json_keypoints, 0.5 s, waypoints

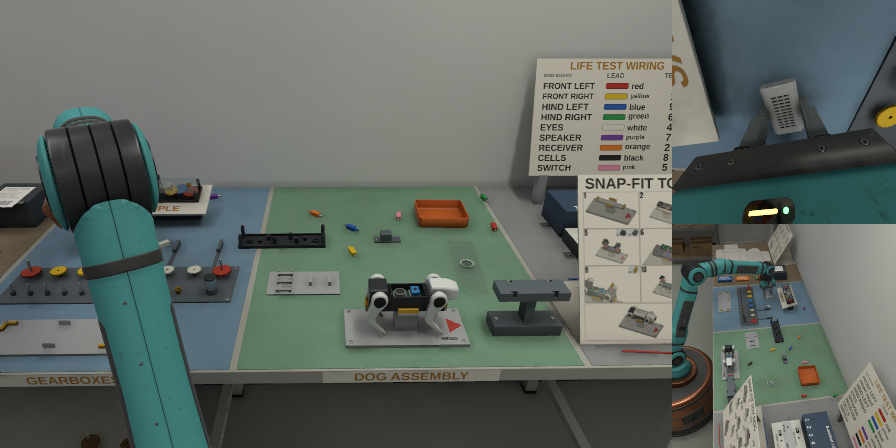R 616 552 15, 0 0 -100, -81 -58 0, 42. Camera -208 -238 616, 84 24 -48, 27 -96 0
{"arm": {"points": [615.6, 552.3, 134.8, 641.3, 570.1, 14.9, 590.8, 534.1, 14.7]}}

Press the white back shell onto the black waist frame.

{"arm": {"points": [615.1, 546.7, 176.7, 639.6, 563.7, 56.8, 591.6, 529.4, 56.6]}}
